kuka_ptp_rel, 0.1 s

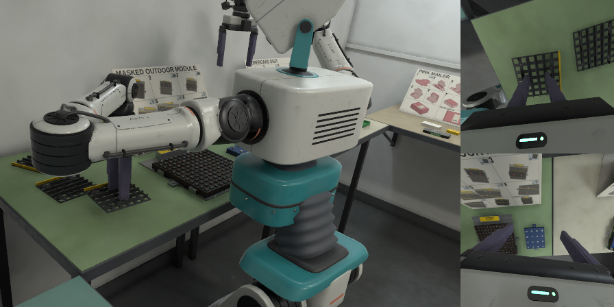R joints 128 21 -122 44 -55 105 -159, 569 -270 312, 0 0 -100, -8 -100 0, 128. L joints -24 89 27 138 92 -93 -40, 285 342 66, 0 -1 -100, 100 4 0, 41. Torso joints 287. Base. Camera -501 755 551, 66 -65 -38, -66 -74 13

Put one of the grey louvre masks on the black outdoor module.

R: PTP_REL {A1 0.02, A2 0.01, A3 0.00, A4 0.05, A5 0.00, A6 -0.01, A7 0.03}
L: PTP_REL {A1 0.36, A2 -0.53, A3 0.45, A4 -0.22, A5 0.24, A6 -0.91, A7 -0.42}
L: GRIP(28.1)
